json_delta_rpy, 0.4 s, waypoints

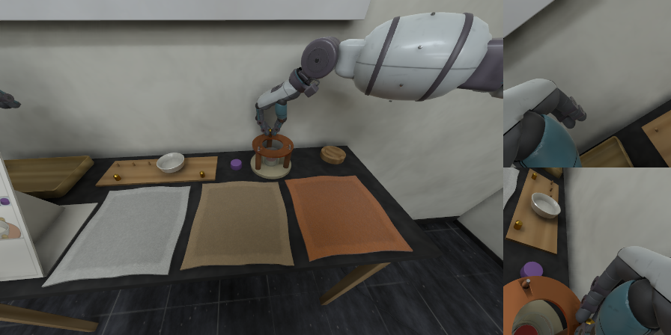R 780 -118 118, 10 -5 -99, 46 89 0, 3, tips 22 45 153, 30 67 154, 6 70 155. L 659 557 259, 0 0 -100, -100 0 0, 119, tips 21 13 152, 30 -130 154, 6 -130 154. Base. Head -5 42. Camera 261 -7 414, 74 -6 -67, -9 -100 0

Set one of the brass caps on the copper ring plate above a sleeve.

{"right": {"position": {"x": 0.0, "y": 0.0, "z": -3.0}, "grip": 0.00, "thumb": {"thumb_x": -1.1, "thumb_y": 17.8, "thumb_z": -6.2}, "index": {"index_x": -0.9, "index_y": -7.0, "index_z": -3.0}, "middle": {"middle_x": 0.9, "middle_y": -9.9, "middle_z": -5.0}}, "left": {"position": {"x": 0.1, "y": 0.1, "z": -0.2}}}
